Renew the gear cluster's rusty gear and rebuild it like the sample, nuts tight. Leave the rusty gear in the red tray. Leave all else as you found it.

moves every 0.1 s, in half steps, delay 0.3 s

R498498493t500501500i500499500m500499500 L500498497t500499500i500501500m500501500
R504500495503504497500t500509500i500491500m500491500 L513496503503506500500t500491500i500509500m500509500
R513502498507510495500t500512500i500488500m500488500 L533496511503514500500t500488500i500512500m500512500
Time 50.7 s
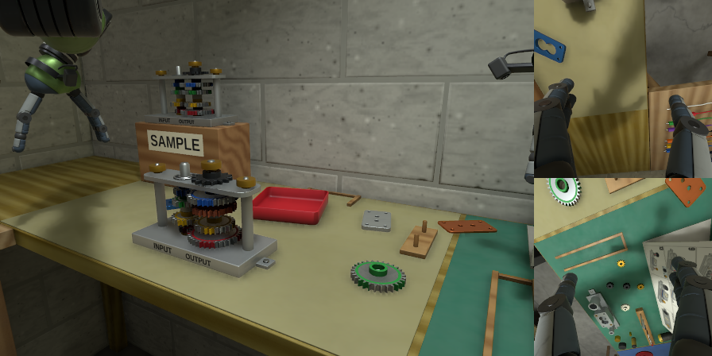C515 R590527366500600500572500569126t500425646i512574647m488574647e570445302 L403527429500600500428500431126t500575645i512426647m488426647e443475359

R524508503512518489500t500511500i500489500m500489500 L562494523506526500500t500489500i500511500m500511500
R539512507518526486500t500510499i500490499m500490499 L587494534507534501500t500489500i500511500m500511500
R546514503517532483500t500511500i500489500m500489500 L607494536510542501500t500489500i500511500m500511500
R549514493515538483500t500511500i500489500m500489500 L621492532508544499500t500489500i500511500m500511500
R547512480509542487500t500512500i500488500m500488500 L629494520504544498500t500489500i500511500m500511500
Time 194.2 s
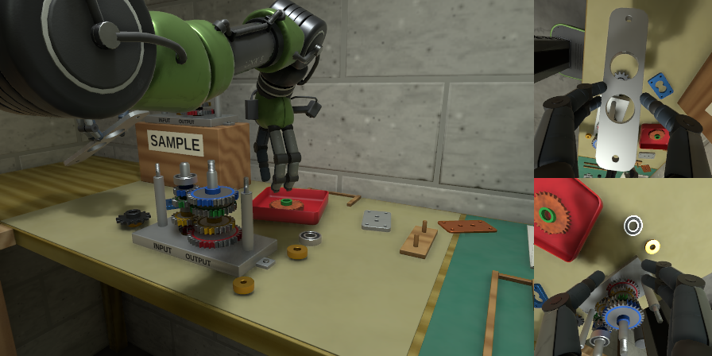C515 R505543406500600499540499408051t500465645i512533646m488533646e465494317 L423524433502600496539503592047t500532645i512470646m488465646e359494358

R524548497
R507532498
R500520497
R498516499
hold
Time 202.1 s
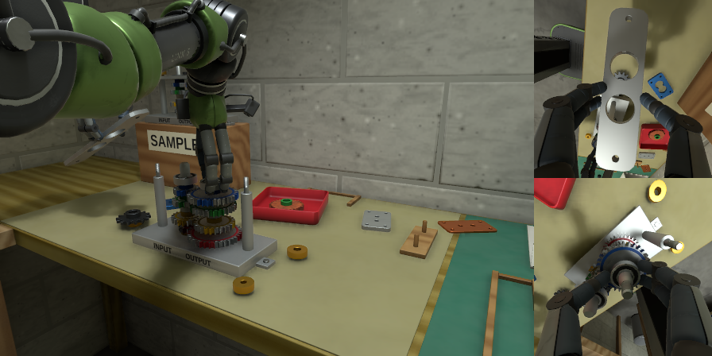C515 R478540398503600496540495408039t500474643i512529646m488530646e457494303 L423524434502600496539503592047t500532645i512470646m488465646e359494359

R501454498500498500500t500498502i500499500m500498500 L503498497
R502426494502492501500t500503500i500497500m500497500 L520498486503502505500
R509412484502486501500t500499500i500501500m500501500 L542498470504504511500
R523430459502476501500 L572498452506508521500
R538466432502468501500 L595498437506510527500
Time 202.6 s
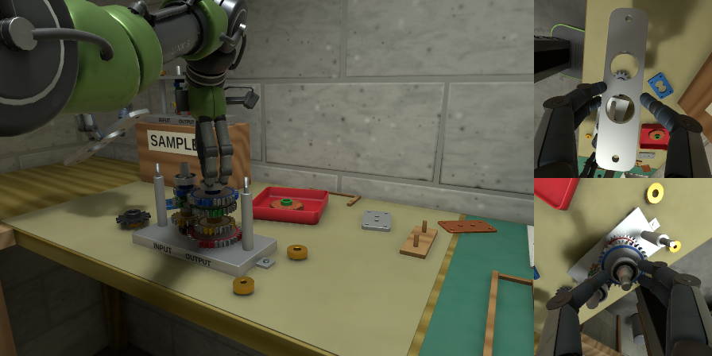C515 R478536398503600496541495409040t500471645i512528646m488528646e458494303 L423524433502600496539503592047t500532645i512470646m488465646e359494359

R548514415502466501500 L610498429507512528500
R552548410503466503500 L617498425508512531500
R551570412503468503500 L618500423508512531500
R550578413500470503500 L618500423508512531500
R547582416502472501500 L617500425508512531500
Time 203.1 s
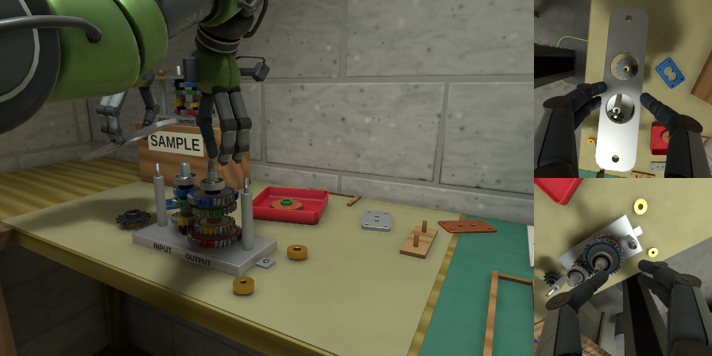C515 R484528387502600498557497418041t500471645i512529646m488528646e456494301 L440524423486599501544505590047t500532645i512470646m488465646e366495366

R547582416502472501500 L616498423508512531500
R544582419502472501500 L609500428507512528500
R541580427502474501500 L597504436507510525500
R528572447500482500500 L567516455504508517500
R515560468 L535528475502504510500
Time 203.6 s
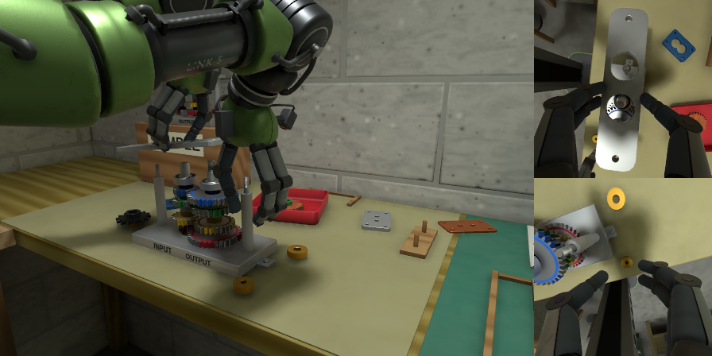C515 R495544369500600500574500432041t500471645i512529646m488528646e449493295 L464525407463593509550511586047t500532645i512470646m488465646e391491371

R505538486498496499500 L511536491
R498518496 L500534497
L496524499
hold
hold
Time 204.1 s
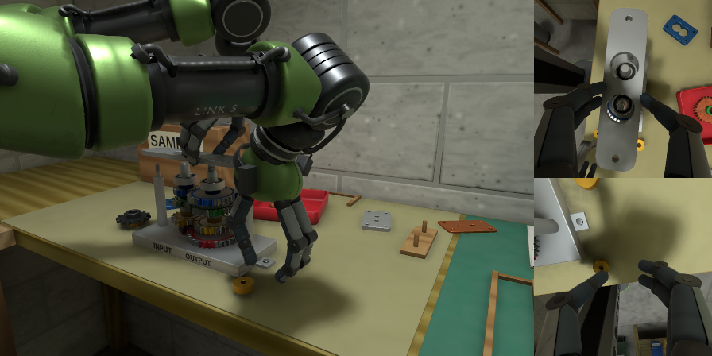C515 R500558360500600500580500440041t500471645i512529646m488528646e447493297 L476530400454588513552514584047t500532645i512470646m488465646e406485369

hold
hold
hold
hold
hold
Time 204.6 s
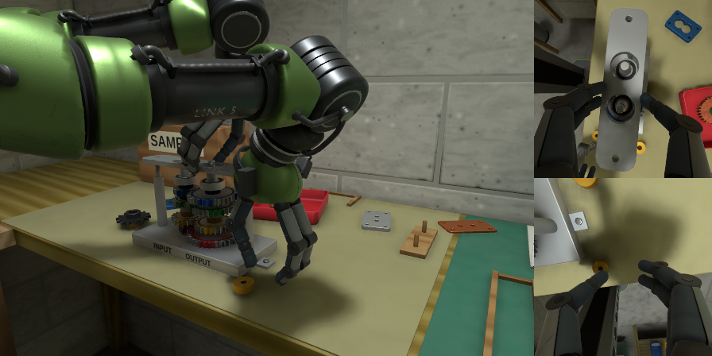C515 R500558360500600500580500440041t500471645i512529646m488528646e447493297 L476532400455588513552514584047t500532645i512470646m488465646e406485369

R497498500 L496498502
hold
hold
L496496499
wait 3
L498504499
L498510499502500501500
L497516500500500503500
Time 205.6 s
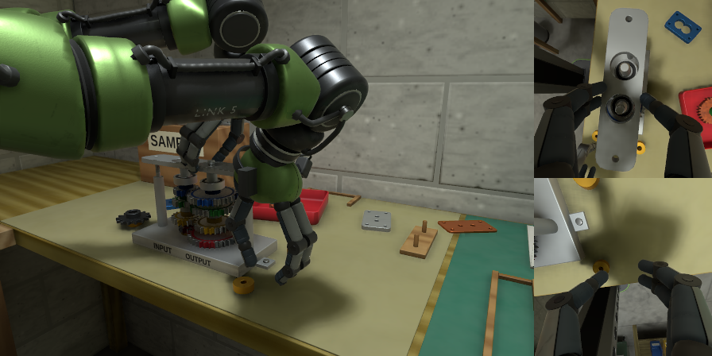C515 R500558361500600500580500440041t500471645i512529646m488528646e447493297 L475532400455588513552514584047t500532645i512470646m488465646e405486369

L499518502496500505500
L499516504495500503500
L497514503
L497510500
L496506499
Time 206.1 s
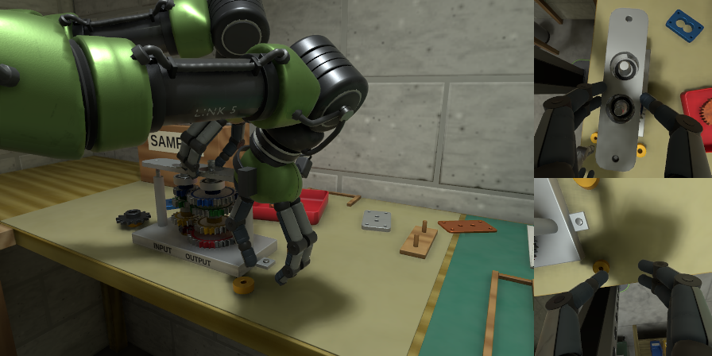C515 R500558361500600500580500440041t500471645i512529646m488528646e447493297 L475535400453587513552515584047t500532645i512470646m488465646e406485369

L494502498
L494500495
hold
L494500495501500498500
R496498499 L495500496504500498500
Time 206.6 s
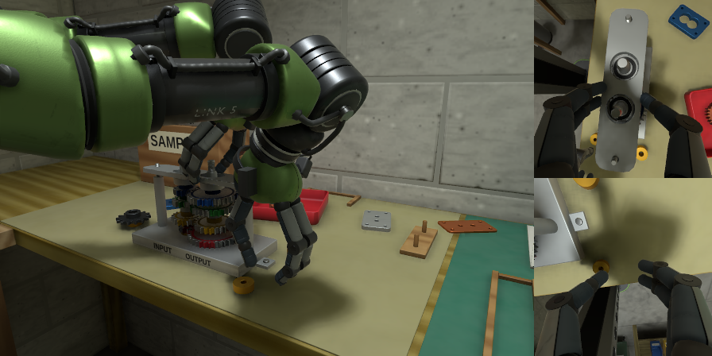C515 R500558361500600500580500440041t500471645i512529646m488528646e447493297 L475537400453587511552517584047t500532645i512470646m488465646e407485370

L494500498505500497500
L494502498507500495500
L496502499507500495500
L496502499507500495500
L496502499507500495500
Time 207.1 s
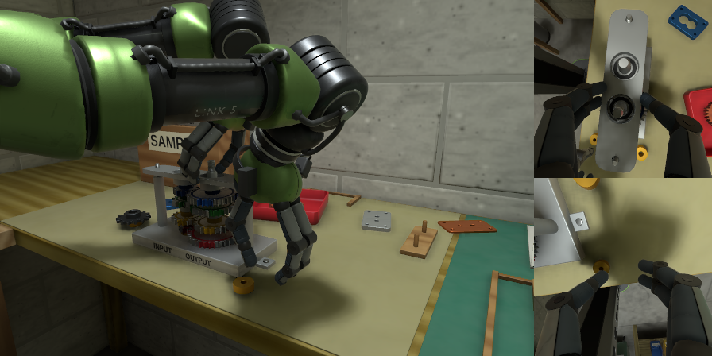C515 R500558361500600500580500440041t500471645i512529646m488528646e447493297 L475537400454588513552514584047t500532645i512470646m488465646e405486369

hold
hold
hold
L497506500500500503500
L497510500500500506500
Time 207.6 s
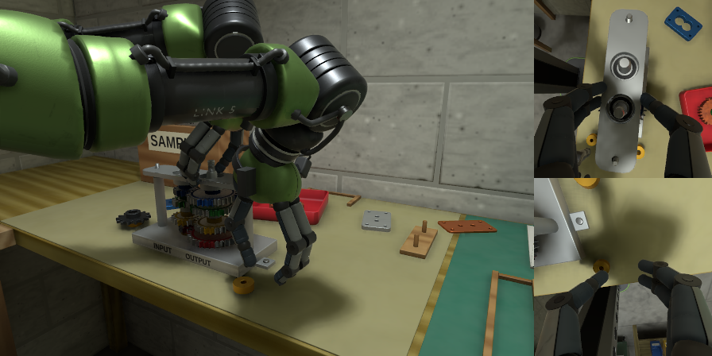C515 R500558361500600500580500440041t500471645i512529646m488528646e447493297 L475537400457588517552509585047t500532645i512470646m488465646e404486368

L497514500502500507500
L497516500502500507500
L497518500500500506500
L496520499500500506500
Li500519494m500529491
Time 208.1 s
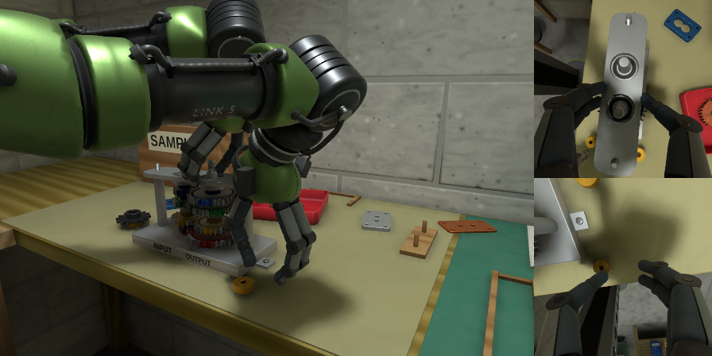C515 R500558360500600500580500440041t500471645i512529646m488528646e447493297 L475538400454587518552510585047t500531645i512470646m488465646e405486368

L496518499t500471490i500521494m500526494
hold
hold
L496504499500500500500t500471489i500522494m500528493
hold
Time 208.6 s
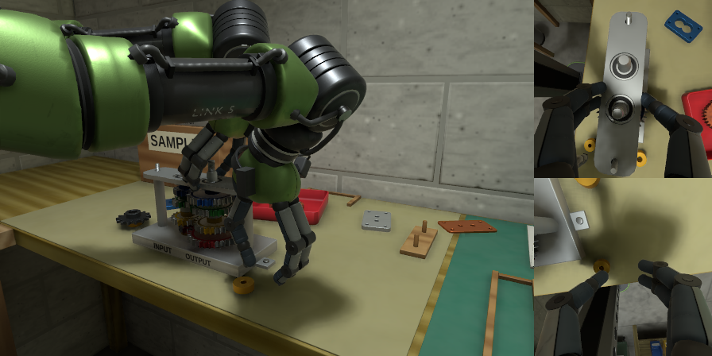C515 R500558361500600500580500440041t500471645i512529646m488528646e447493297 L475540400452586518552511585047t500531644i512469646m488465646e407485369

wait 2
L496502499t500471489i500523493m500529493
Lt500478493i500518496m500522496
Lt500492498i500506499m500508499
Lt500501500i500499500m500499500
Lt500502500i500498500m500498500
Lt500503500i500496500m500497500
Lt500504500i500494500m500496500
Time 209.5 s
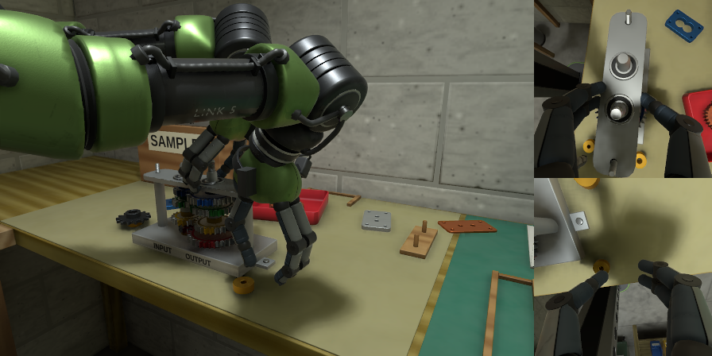C515 R500558361500600500580500440041t500471645i512529646m488528646e447493297 L475540400451585518552511585049t500532644i512469646m488463646e407485369

Lt500509501i500489501m500494500
Li500489501m500497500
Lt500505501m500500501
Li500499500m500502500
L498494499t500505500i500497500m500497500
L496478499t500507500i500495500m500494500
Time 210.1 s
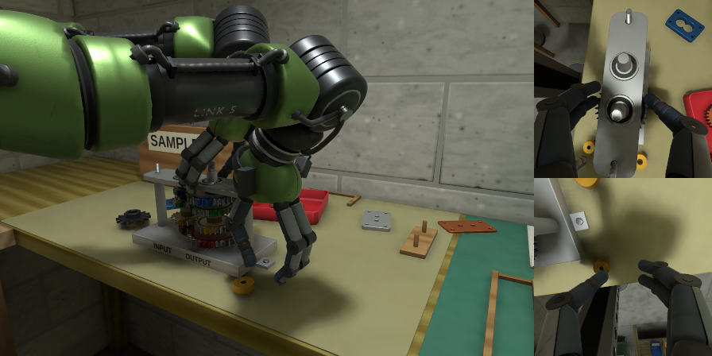C515 R500558361500600500580500440041t500471645i512529646m488528646e447493297 L475540400451585518552511585066t500541645i512459647m488458646e407485368

R496498502 L493460502500498497500
R478492513 L469458518498490487500
R460488524 L441468536497482479500
R448490529 L416484554495478472500
R449498530 L402494560495474466500
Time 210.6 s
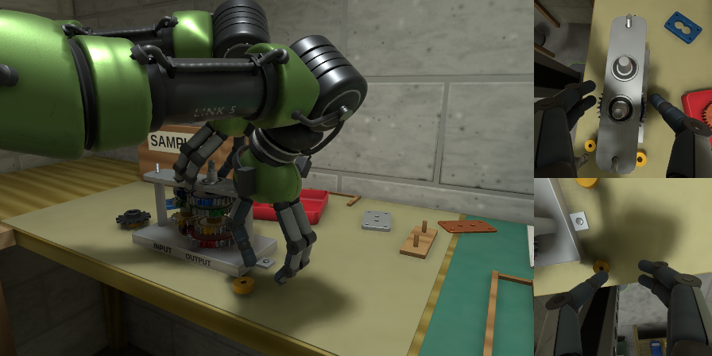C515 R500558361500600500580500440041t500471645i512529646m488528646e447493297 L475537400452586518552511585076t500547645i512454647m488454647e407485368

R464506519 L398500562496474465500
R481514510 L398502562496472465500
R493516502 L399506563496472465500
R498514499 L399512563495472466500
R498510499 L402530560495474466500
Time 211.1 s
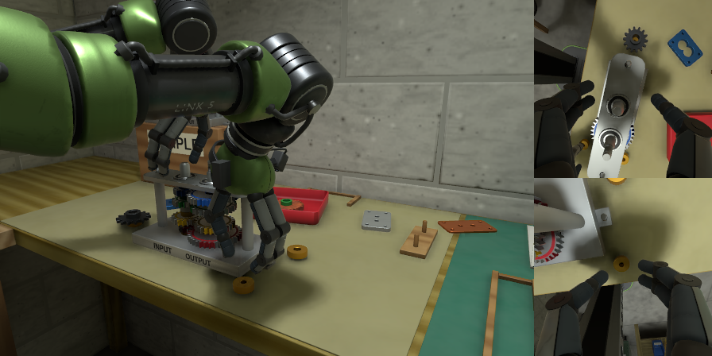C515 R492557366500600500580500440041t500471645i512529646m488528646e447493293 L460534410468594509539505592079t500548645i512453647m488453647e387492370

R498504499 L409550555497476468500
L426574544498482475500
L447588530499486483500
L470584516501492490500
L488568505
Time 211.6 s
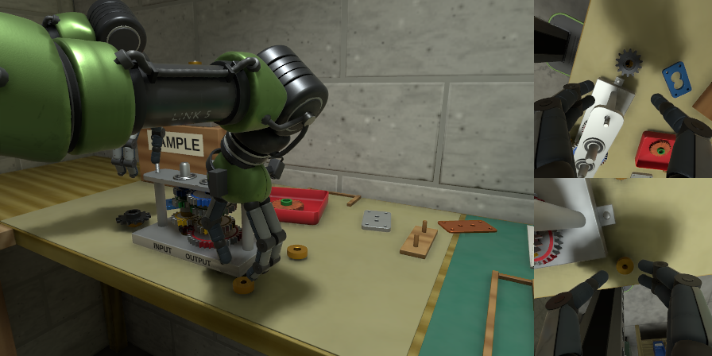C515 R491560366500600500580500440041t500471645i512529646m488528646e447493293 L440539423492600501521501598079t500548645i512453647m488453647e365495365

L496546502
L498528499
L498518499
L498514499
hold
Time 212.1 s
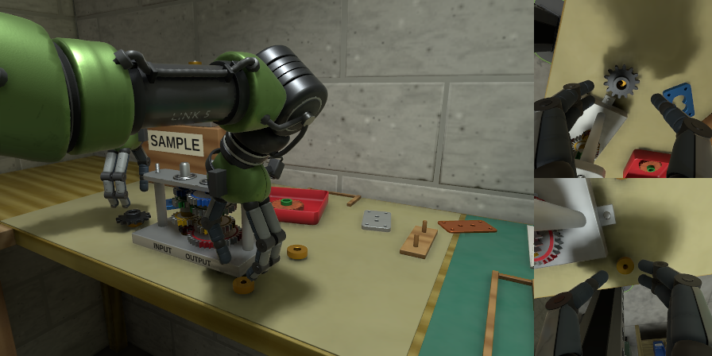C515 R491560366500600500580500440041t500471645i512529646m488528646e447493293 L433554428500600500515500599079t500548645i512453647m488453647e359494361

hold
hold
hold
hold
hold
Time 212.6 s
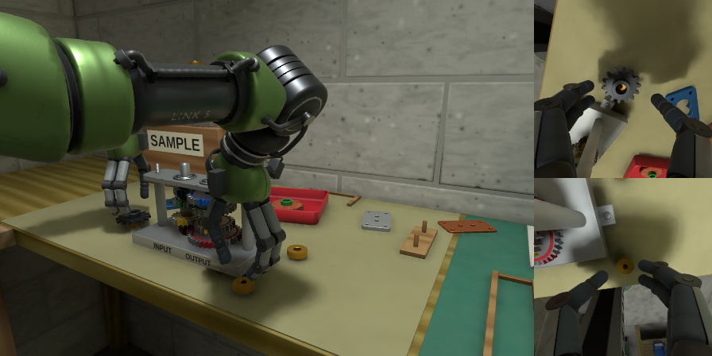C515 R491560366500600500580500440041t500471645i512529646m488528646e447493293 L433558428500600500515500599079t500548645i512453647m488453647e359494361

R500500497 L500500497
L501500496
hold
L500498497
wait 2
L496516499
L494532498t500499500
L494540498t500495500i500503500m500503500
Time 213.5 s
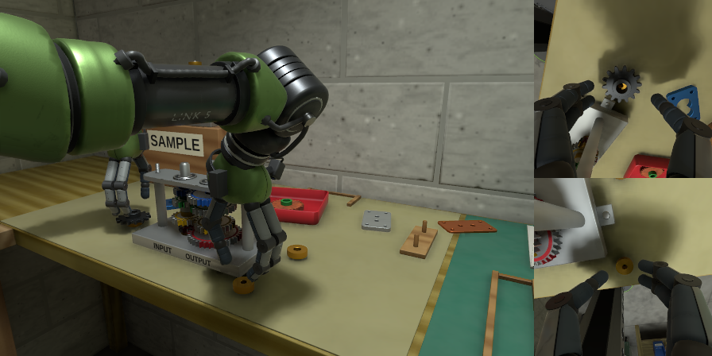C515 R491560366500600500580500440041t500471645i512529646m488528646e447493293 L434558427500600500515500599079t500548645i512453647m488453647e360494362

L497538497t500499500i500500499m500500499
L498524499i500501500m500501500
L498512499
L498504499500500500500
Lt500495500i500504500m500504500
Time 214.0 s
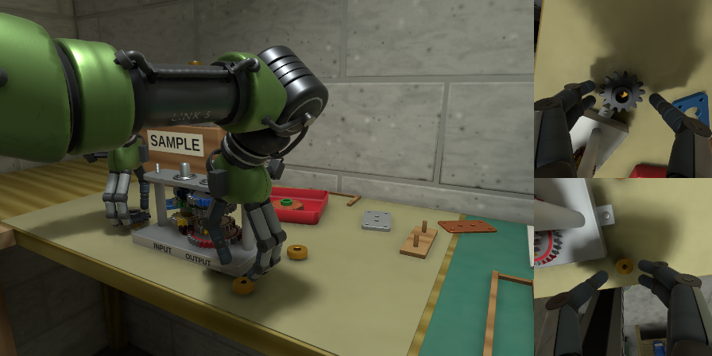C515 R491560366500600500580500440041t500471645i512529646m488528646e447493293 L433564427500600500515500599075t500546645i512454646m488454646e360494362

Lt500488500i500512500m500512500
Lt500488500i500512500m500512500
Lt500488500i500512500m500512500
Lt500499500i500501500m500500499
Lt500486497i500511498m500508498
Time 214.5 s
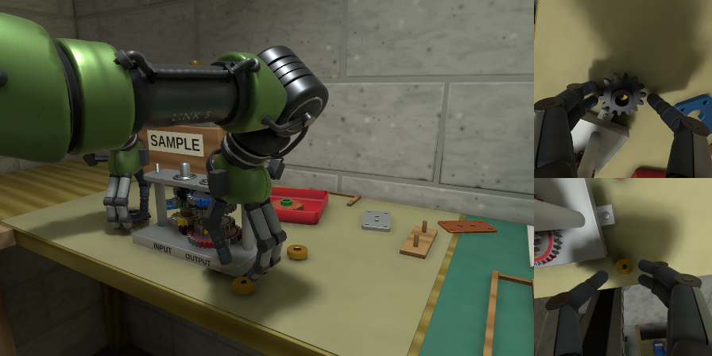C515 R491560366500600500580500440041t500471645i512529646m488528646e447493293 L433565427500600500515500599063t500540645i512460647m488460647e360494362

Lt500471491i500523495m500518496
Lt500462485i500532491m500527493
Li500533491
Lt500464486i500536489m500528492
hold
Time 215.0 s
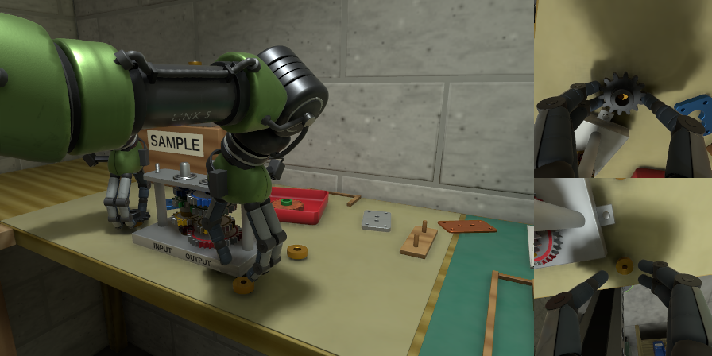C515 R491560366500600500580500440041t500471645i512529646m488528646e447493293 L433565427500600500515500599053t500534644i512461647m488467646e360494362

hold
L500482497
L500466497
L501438498500504500500
L503416497500506500500
L509394492500508500500
L519382485500512500500
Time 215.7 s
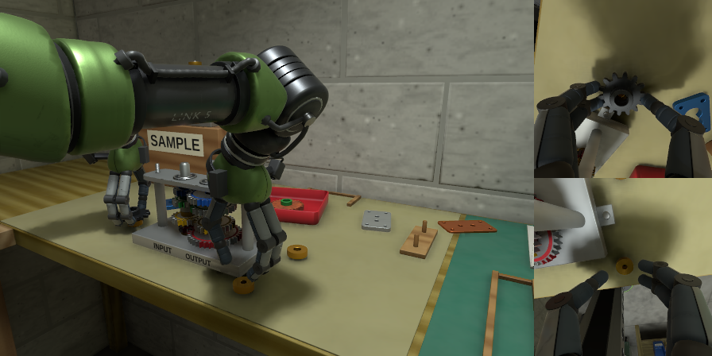C515 R491560366500600500580500440041t500471645i512529646m488528646e447493293 L433563427500600500515500599052t500533644i512461647m488467646e360494362

L534380474500516500500
L549386466499518502500
L568402453499520502500
L583418445499522502500
L595442437500524500500
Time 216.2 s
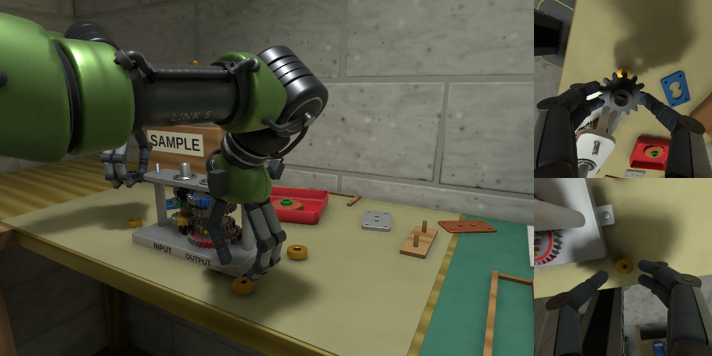C515 R491560366500600500580500440041t500471645i512529646m488528646e447493293 L436542425500600501522499598052t500533644i512461647m488467646e360494362

L603460431498524499500
L606474428498524499500
L607480427498524499500
L606486428500524500500
L599492433500522500500
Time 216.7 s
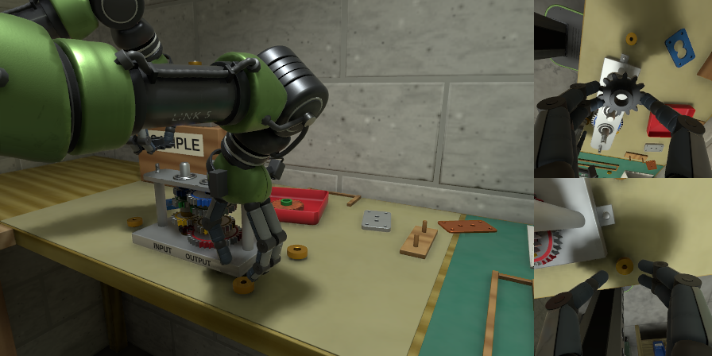C515 R491560366500600500580500440041t500471645i512529646m488528646e447493293 L454526414500600501537500593052t500533644i512461647m488467646e370494367

L575510449498516499500
L548526467498510499500
L522526484
hold
hold
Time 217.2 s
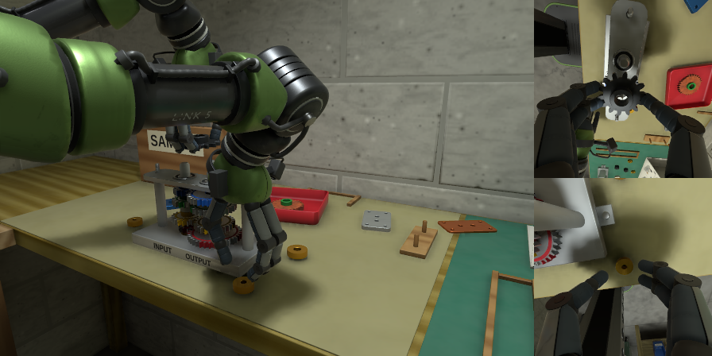C515 R491560366500600500580500440041t500471645i512529646m488528646e447493293 L476524400499600500552500586052t500533644i512461647m488467646e385492369

hold
hold
L497498497
hold
hold
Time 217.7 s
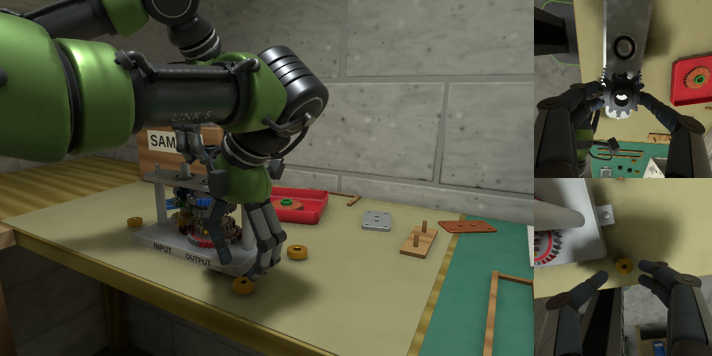C515 R491560366500600500580500440041t500471645i512529646m488528646e447493293 L479528398500600500554500584052t500533644i512461647m488467646e386492369

hold
L496498499
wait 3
L500500497499500502500
L503502497497500503500
L503504497
L500508497
L498514499
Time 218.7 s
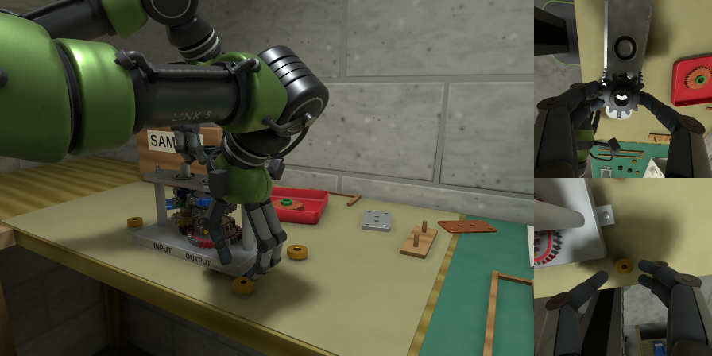C515 R491560366500600500580500440041t500471645i512529646m488528646e447493293 L478528398499600499553501585052t500533644i512461647m488467646e386492369

L497520497
L496528499
L497532500
L497534500
L498528499
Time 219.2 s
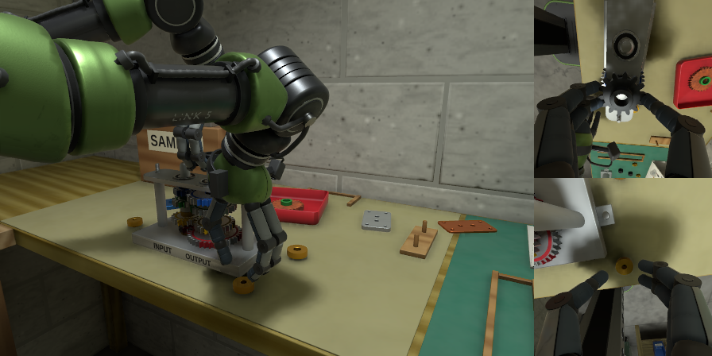C515 R491560366500600500580500440041t500471645i512529646m488528646e447493293 L479531397498600499553502585052t500533644i512461647m488467646e387492369

L498520499
hold
hold
hold
hold
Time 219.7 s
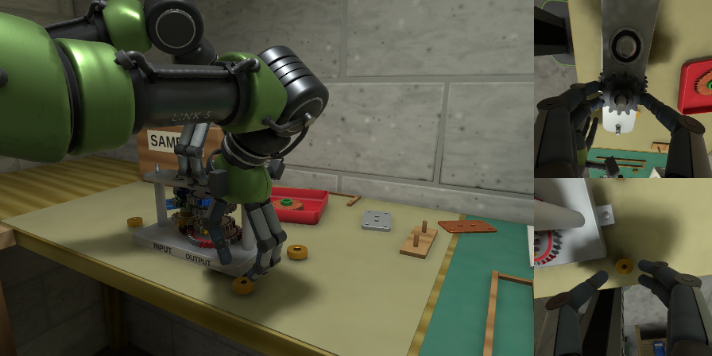C515 R491560366500600500580500440041t500471645i512529646m488528646e447493293 L479537397498600499553502585052t500533644i512461647m488467646e386492369

hold
hold
L500496500
hold
Lt500465487i500537488
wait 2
L500498500t500482495i500520496m500515497
Lt500499500i500500501m500501500
Lt500501500i500499500m500499500
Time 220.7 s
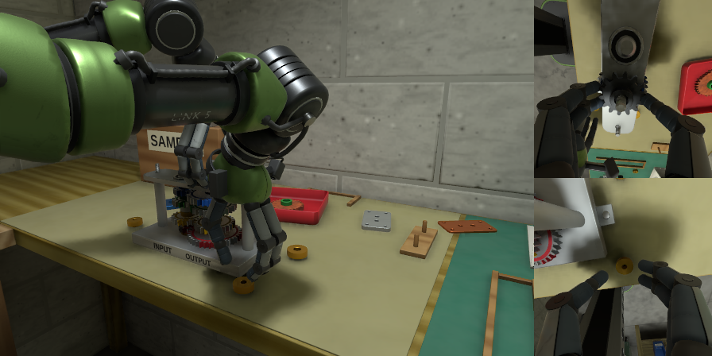C515 R491560366500600500580500440041t500471645i512529646m488528646e447493293 L479537398498600499553502584052t500533644i512461647m488467646e386492369

Lt500502500i500498500m500498500
Lt500503500i500498500m500497500
Lt500509501i500494500m500492500
Lt500511501i500493499m500490500
L497500497t500508501i500495499m500492500
Li500500499m500497500
Li500503500
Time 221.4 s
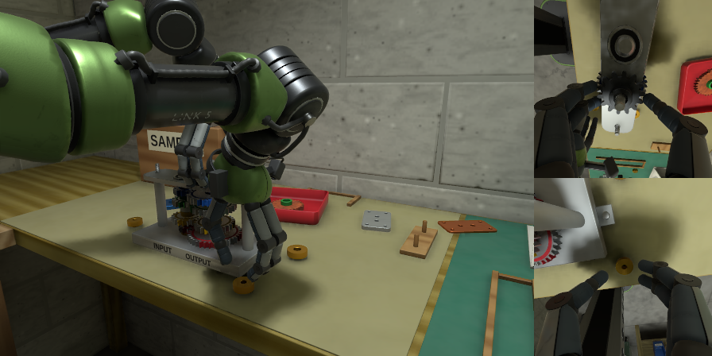C515 R491560366500600500580500440041t500471645i512529646m488528646e447493293 L479537398498600499553502584062t500538644i512456647m488461646e386492369

L497488500t500491500i500508500m500509500
L497466500t500488500i500513500m500512500
L479454511500494500500t500488500i500512500m500512500
L448460532500486500500t500494500i500512500m500511500
L417476552501478498500t500495500i500505500m500505500
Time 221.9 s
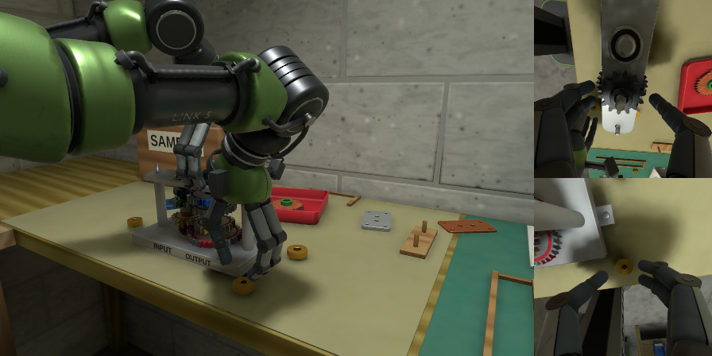C515 R491560366500600500580500440041t500471645i512529646m488528646e447493293 L479537398498600499553502584072t500544645i512455646m488456646e386492369

L398488565501474498500t500496500i500505500m500505500
L388494569501472498500i500502500m500502500
L386498572503472500500t500488497i500509498m500509498
L387506571503472500500t500497500i500502500m500502500
L388518569503472500500t500501500m500499500
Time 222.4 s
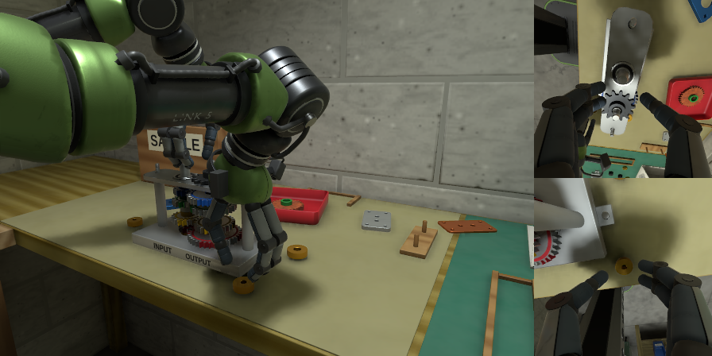C515 R491560366500600500580500440041t500471645i512529646m488528646e447493293 L468530405499600499544501590046t500532645i512468646m488470646e379494369

L395538565502472501500
L406562558502476501500t500503501
L425586546502480501500
L445604532503486500500
L467604519
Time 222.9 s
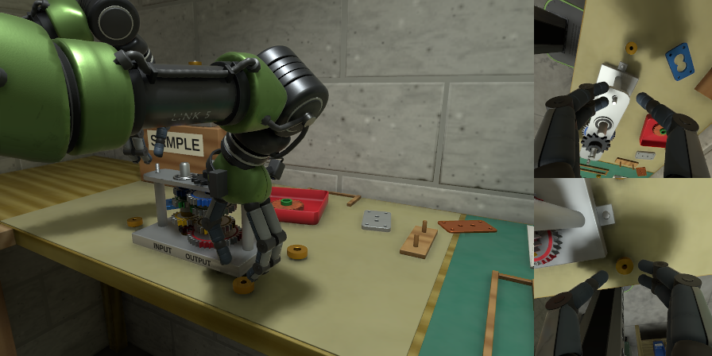C515 R491560366500600500580500440041t500471645i512529646m488528646e447493293 L445533420500600499525501597039t500528645i512472646m488472646e365495365

L483590507501496498500
L493564502
L498540499
L498524499
L498518499
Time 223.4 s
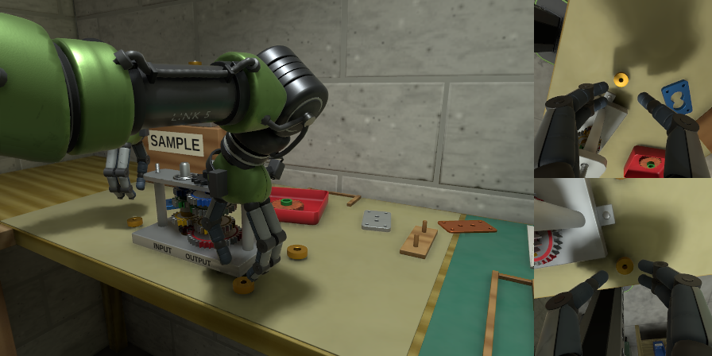C515 R491560366500600500580500440041t500471645i512529646m488528646e447493293 L434553428500600500515500599041t500529646i512472646m488471646e360494362

L498512499
hold
hold
hold
R498516496501500498500 L498516496
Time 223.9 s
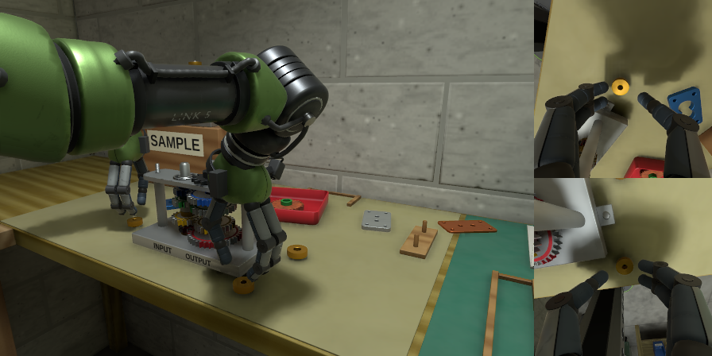C515 R491560366500600500580500440041t500471645i512529646m488528646e447493293 L434560428500600500515500599041t500529646i512472646m488471646e360494362

R497532495 L497532495
R497540495t500504500i500497500m500496500 L497540495t500496499i500503500m500502500
R498538496t500501500i500498500m500499500 L497538497t500499500i500501501
R500524497t500506499i500495499m500495499 L498524499t500495499i500503500m500503500
Rt500499500i500500501m500501500 L498512499t500501500i500499500m500501500
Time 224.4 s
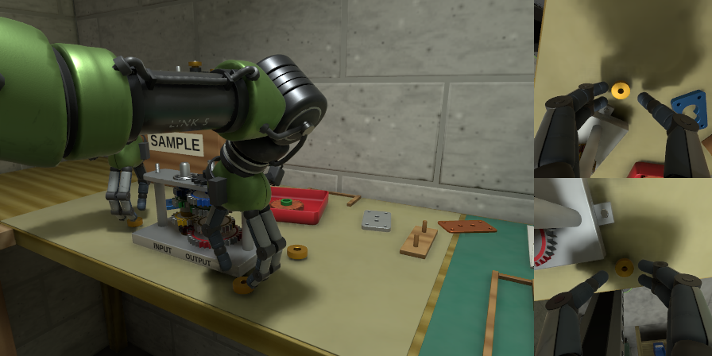C515 R491563366500600500580500440041t500471645i512529646m488528646e447493293 L433563427500600500515500599041t500529646i512472646m488471646e360494362

Rt500499501 Li500500499
R498500499t500502501i500498501m500497501 Lt500497500i500504500m500503500
Rt500511500i500489500m500489500 Lt500489500i500511500m500511500
Rt500508498i500493498m500493499
Rt500522491i500481494m500483494 Lt500488496i500510497m500510498
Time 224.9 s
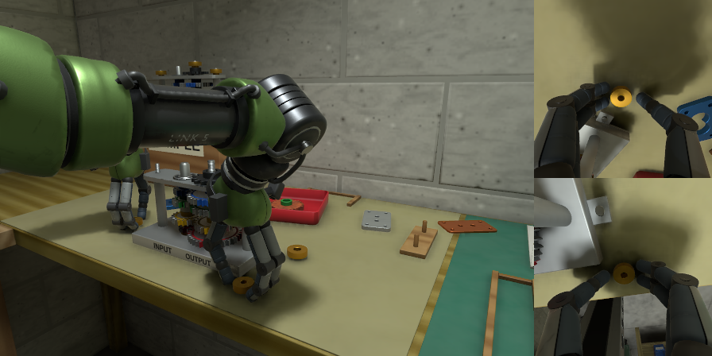C515 R491567366500600500580500440037t500473645i512526647m488527646e447493294 L433567427500600500515500599037t500527645i512474646m488474646e360494362

Rt500531483i500473488m500475489 Lt500476488i500519492m500519492
Rt500532482i500472488m500474489 Lt500468481i500525488m500526488
Rm500474489 Lm500526488
Rt500529484i500472487 Lt500469483i500527488m500528487
Rm500474488 Li500528487
